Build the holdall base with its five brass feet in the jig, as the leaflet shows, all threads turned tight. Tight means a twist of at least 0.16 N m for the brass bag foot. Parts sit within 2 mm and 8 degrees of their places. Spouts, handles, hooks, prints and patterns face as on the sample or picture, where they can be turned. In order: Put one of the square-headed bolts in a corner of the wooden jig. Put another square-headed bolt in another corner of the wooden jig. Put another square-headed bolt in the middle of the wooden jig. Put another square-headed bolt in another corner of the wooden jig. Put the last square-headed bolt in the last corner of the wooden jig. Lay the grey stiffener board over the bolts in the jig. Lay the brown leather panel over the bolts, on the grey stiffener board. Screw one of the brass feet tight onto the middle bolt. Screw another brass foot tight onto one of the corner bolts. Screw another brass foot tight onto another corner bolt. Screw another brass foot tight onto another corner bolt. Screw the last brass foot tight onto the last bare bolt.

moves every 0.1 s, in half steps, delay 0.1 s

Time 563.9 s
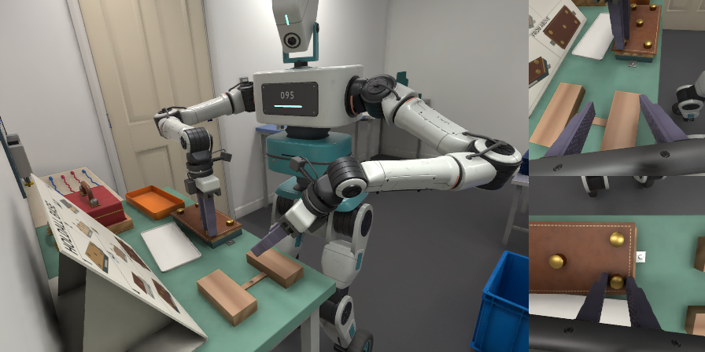C520 R454606431500600500563500423031e416536496 L493596398438571535550500587076e609551388

R499500501500380500500
R499500501500382500500
R500500500500390500484
R501500499500434500500
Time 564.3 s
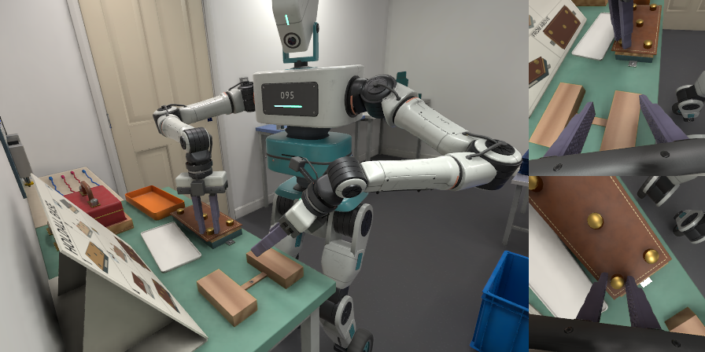C520 R453606431500600500600500501031e416534496 L493596398438571535550500587076e609551388

R500500500500482500500
R500500500500506500500
R500500500500520500500
R500500500500560500500
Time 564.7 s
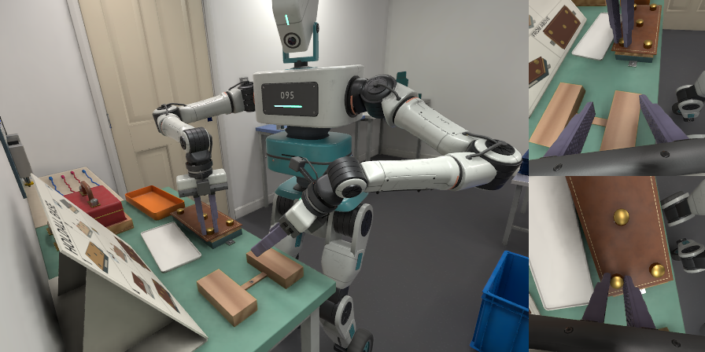C520 R454606431501600500596500528023e416533496 L493596398438571535550500587076e609551388

R499500499500598500490
R499500499500616500500
R499500499500620500500
R499500499500620500500
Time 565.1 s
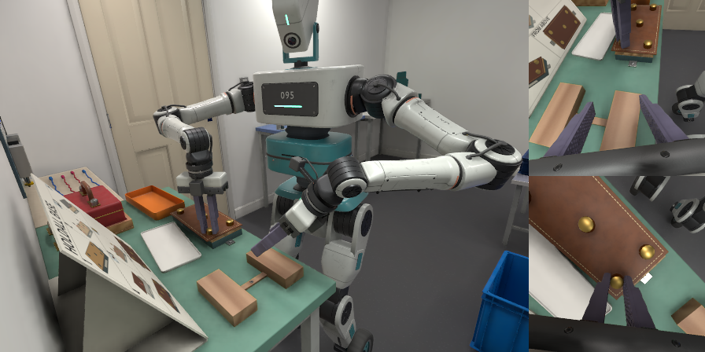C520 R454606431501600500594499466022e416535496 L493596398438571535550500587076e609551388

R499500499500620500500
R499500499500620500500
R500500500500620500500
R500500500500620500500
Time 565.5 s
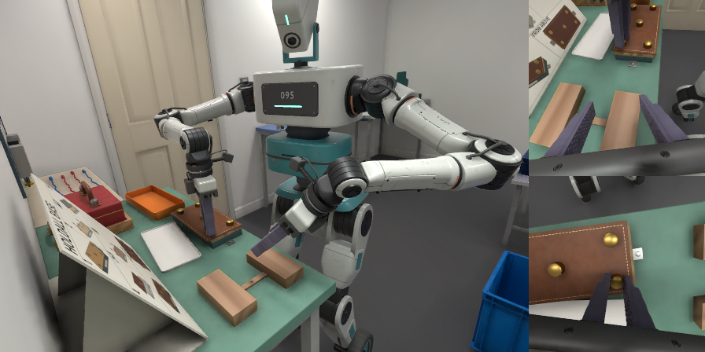C520 R454606431501600500532500405022e417537497 L493596398438571535550500587076e609551388

R500500500500620500500
R499502499500620500500
R499502499500620500500
R499500499500620500500
